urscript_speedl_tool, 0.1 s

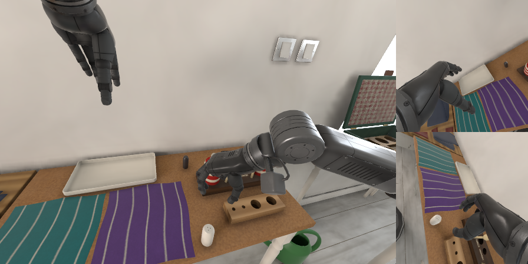R 70 326 260, 0 100 0, -90 -1 44, 54, tips 15 13 124, 24 81 126, 6 82 125, -10 40 66, -22 39 60. L -166 95 311, 0 100 0, 32 0 -95, 96, tips 15 12 123, 21 -106 124, 4 -106 125, -13 -107 122, -28 -104 102. Base. Head -19 19. Camera 479, 3 51 86, 100 -7 0

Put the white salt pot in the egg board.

speedl(in_tool([0.113, 0.007, 0.139, 0.00, 0.01, -0.44]), a=5) # right
rq_move(113) # right
set_thumb([0.000, 0.000, 0.000]) # right
set_index([0.000, 0.000, 0.000]) # right
set_middle([0.000, 0.000, 0.000]) # right
set_ring([0.000, 0.000, 0.000]) # right
set_little([0.000, 0.000, 0.000]) # right
speedl(in_tool([0.000, 0.000, 0.000, 0.00, 0.00, 0.00]), a=5) # left
rq_move(0) # left
set_thumb([0.000, 0.000, 0.000]) # left
set_index([0.000, 0.000, 0.000]) # left
set_middle([0.000, 0.000, 0.000]) # left
set_ring([0.000, 0.000, 0.000]) # left
set_little([0.000, 0.000, 0.000]) # left
set_base([0.000, 0.000, 0.00])
set_head([0.00, 0.00])
